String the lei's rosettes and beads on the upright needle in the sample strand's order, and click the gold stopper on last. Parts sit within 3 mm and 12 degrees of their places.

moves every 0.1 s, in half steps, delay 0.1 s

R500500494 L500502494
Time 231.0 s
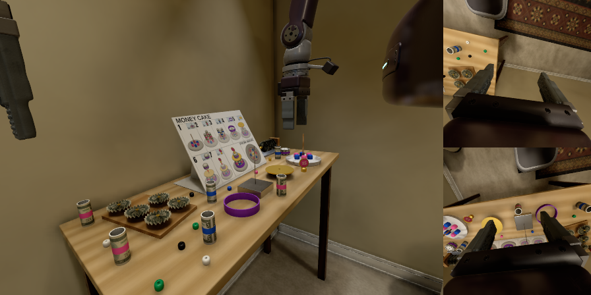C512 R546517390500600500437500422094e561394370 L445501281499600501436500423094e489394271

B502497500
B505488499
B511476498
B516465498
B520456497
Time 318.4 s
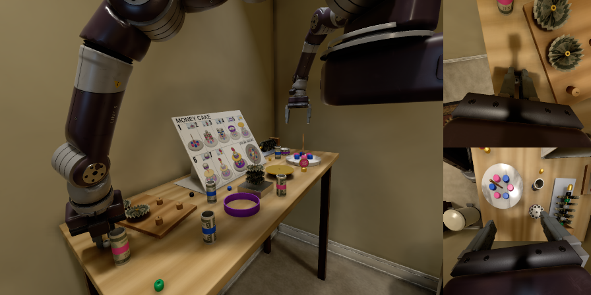C512 R591528507487597480415500552094e604423470 L421570353478590538586500551015e472460330

L501482498
L503464500500502500500
L514446512500512500500
L526436528500522500500
L542438546500530500500
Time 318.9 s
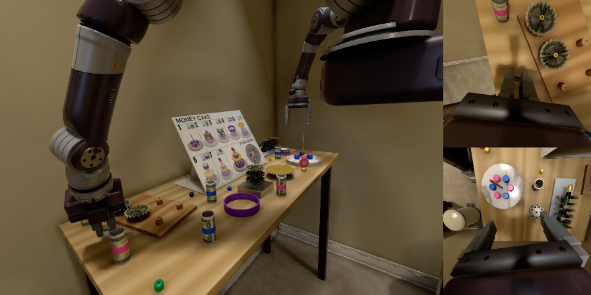C512 R591528507487597480415500552094e604423470 L423562354479590539589501546015e472453330

L555450559500536497500
L560460569500538497500
L564464573501538498500
L568468568501538498500
L572468563501540498500
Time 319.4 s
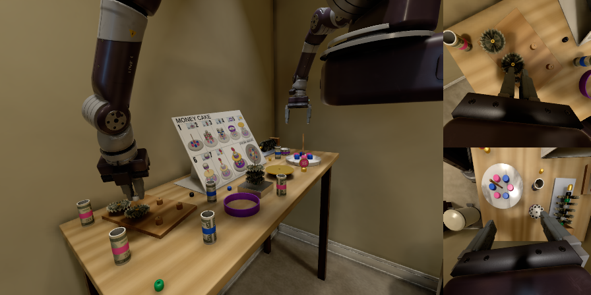C512 R591528507487597480415500552094e604423470 L437550371492590543599501516015e475439339

L577470560501540498500
L581470556501538498500
L584472550501538498500
L586472547501540498500
L587472542501540498500
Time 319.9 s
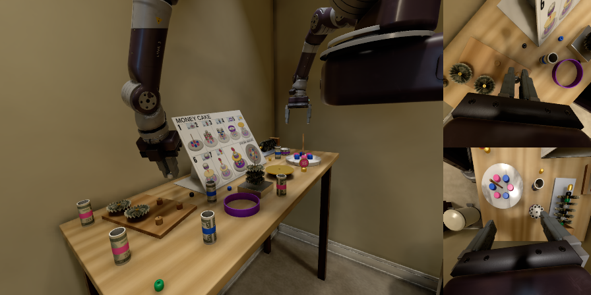C512 R591528507487597480415500552094e604423470 L457543387508590542598501481015e482429350

L590474539501538498500
L590474536501538498500
L589474534501538498500
L589474534500538497500
L594474532500538497500
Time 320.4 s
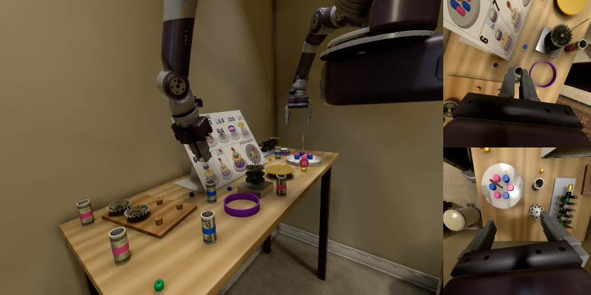C512 R591528507487597480415500552094e604423470 L481536397522590537586501449015e491421360

L590476529501538498500
L590476526501538498500
L587476524501536498500
L581478521501534498500
L567482517501528498500
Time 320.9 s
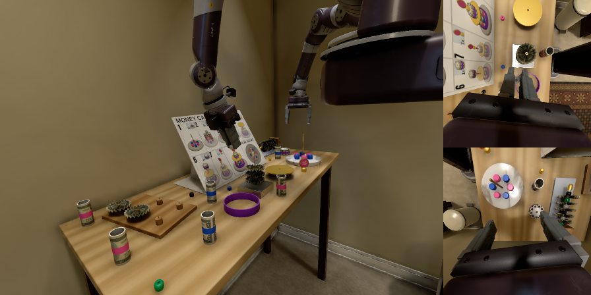C512 R591528507487597479415500552094e604423470 L504530405533590528564500423015e503414370

L553484511500522500500
L536490507500516500500
L523492504500510497500
L511496499500504497500
L504498498
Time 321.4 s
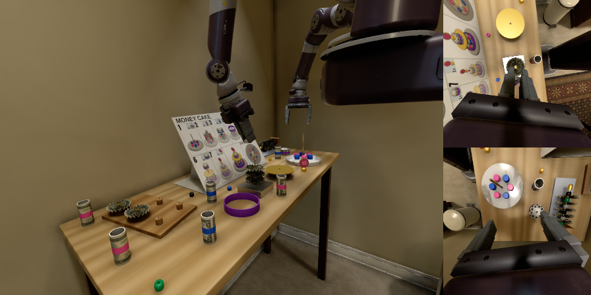C512 R591528507487597479415500552094e604423470 L515527408538590522551500414015e510411374

hold
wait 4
L498498496
hold
hold
L501500496
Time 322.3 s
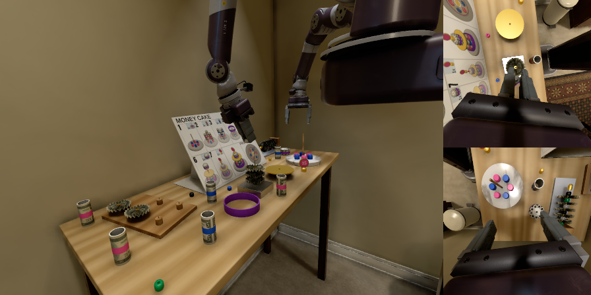C512 R591528507487597479415500552094e604423470 L515527408538590522551500414015e510411374

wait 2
L507498501
Re499504502 L513500506e504498514
L521502510
L522504511
L519504508
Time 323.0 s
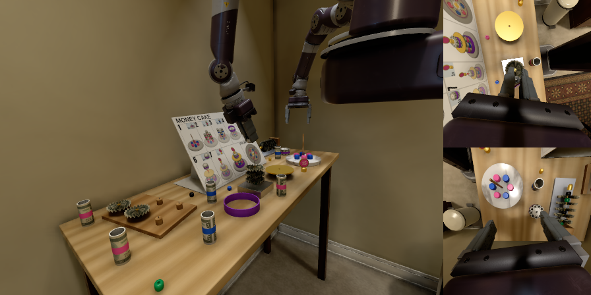C512 R591528507487597480415500552094e604423470 L518527410538590522551499414015e512411376

L515504504
L508506499
L503506497
L498506499
L498506499
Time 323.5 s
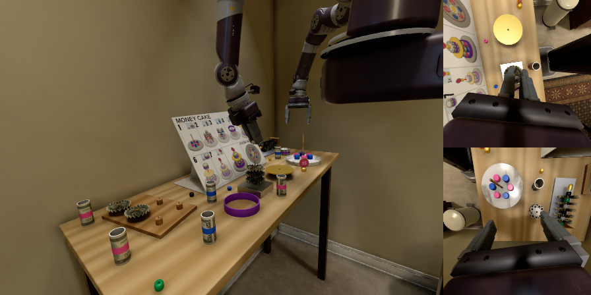C512 R591528507487597480415500552094e604423470 L521529411538590522551500414015e513412378

L500508497
L501512496
L501516496
L500522497
L500532497502500501500
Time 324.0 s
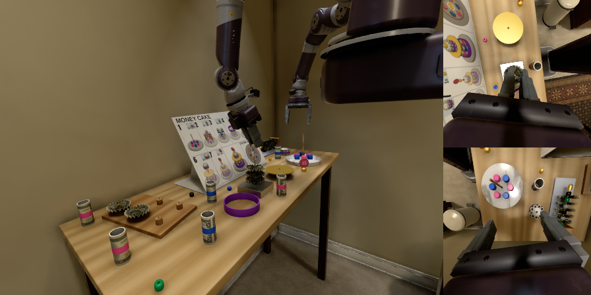C512 R591528507487597480415500552094e604423470 L521533411538590522551499414015e512415379

L500542497
L501548498
L501546498
L500534497
L500520497
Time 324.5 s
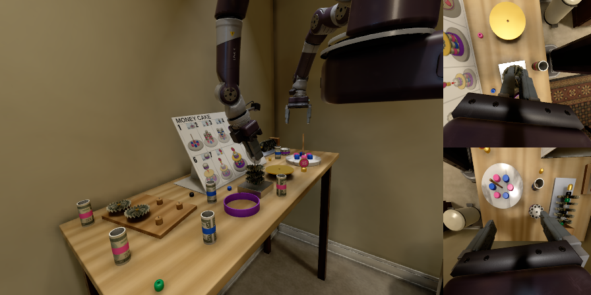C512 R591528507487597480415500552094e604423470 L521544412538590522551500414015e510425383

L500512497
L500506497
L500502497
hold
hold
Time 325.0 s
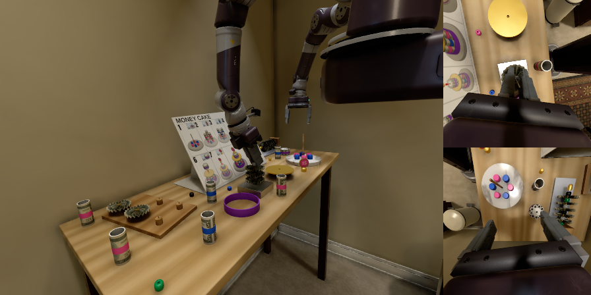C512 R591528507487597480415500552094e604423470 L521548412537590522551500414015e510428383

hold
L500498497500500500511
hold
hold
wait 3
L495484493500500500540
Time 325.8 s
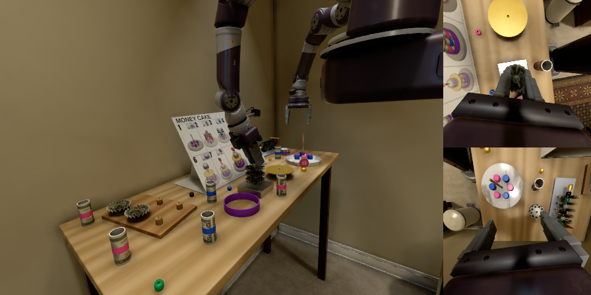C512 R591528507487597479415500552094e604423470 L521548412537590522551500414026e510428383

L488468490500498500540
L474454484500490500529
L462446476500480500500
L446456470500472500500
L433474465500466500500
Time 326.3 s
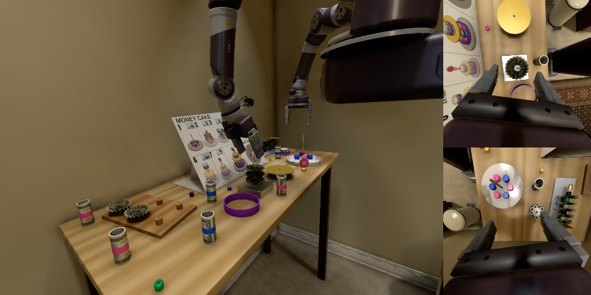C512 R591528507487597479415500552094e604423470 L514537408535590526560500420076e508420378

L424492462500464500500
L421502460500464500500
L420512459500464500500
L421516460500464500500
L421518460500462500500
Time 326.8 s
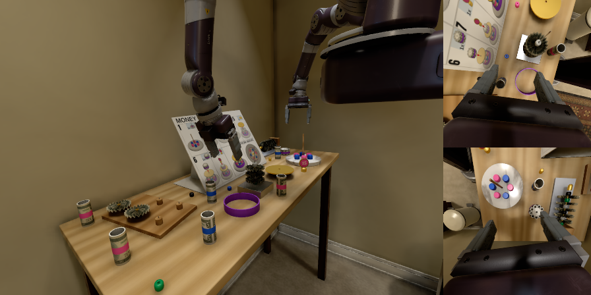C512 R591528507487597479415500552094e604423470 L493537398525590536583500443076e498419365

L421518460499462502500
L421520460499462502500
L423520458499464502500
L420520459499464502500
L420518459499464502500
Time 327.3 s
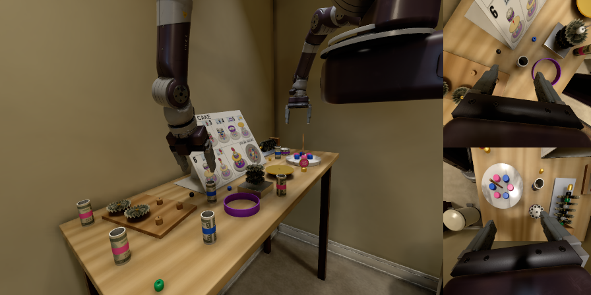C512 R591528507487597479415500552094e604423470 L472543387512590542597500475076e488424354

L421518460499464502500
L423518458500462500500
L423518458502462501500
L423518458500464503500
L424518460499466502500
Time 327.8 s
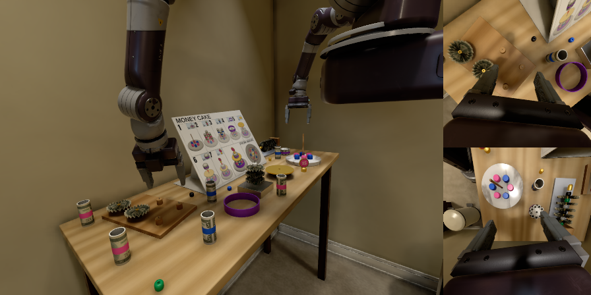C512 R591528507487597480415500552094e604423470 L451548376497590544600499508076e480431345

L430516462499468502500
L442514469499472502500
L454510477499478502500
L469506484499486502500
L481502489500490503500
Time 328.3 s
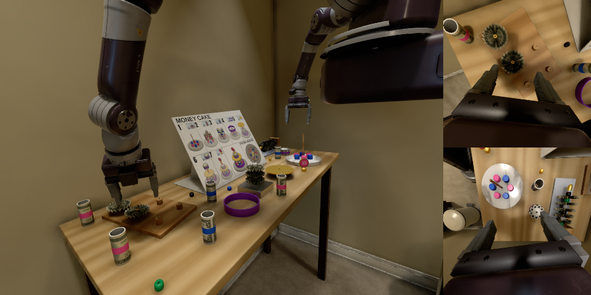C512 R591528507487597480415500552094e604423470 L436552368487590541595499532076e476438339

hold
L500500497
hold
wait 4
L503498500
hold
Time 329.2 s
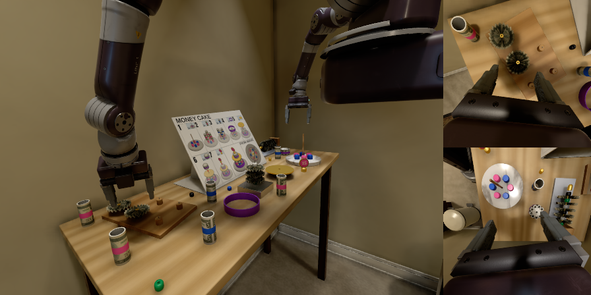C512 R591528507487597480415500552094e604423470 L434552367484590541594500535076e476439338

hold
hold
L498506509
L495516519
L491530529
L489540532
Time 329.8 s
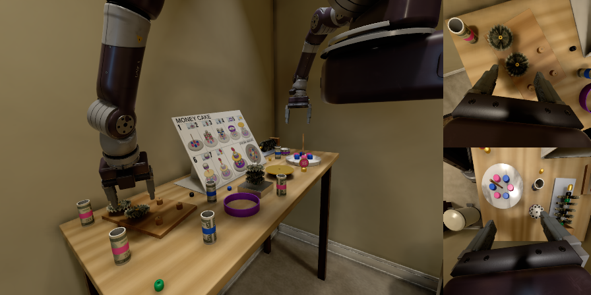C512 R591528507487597480415500552094e604423470 L433554370484590541594500535076e475441340

L491542524500500500500
L497540510
L499528502
L501518498
L501508498
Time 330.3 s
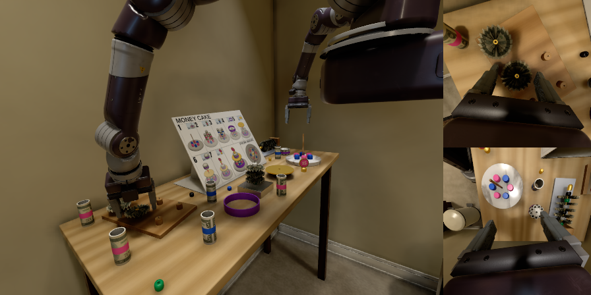C512 R591528507487597480415500552094e604423470 L431565375485590541594500535076e474452344

hold
hold
hold
hold
L501498498500500500487
hold
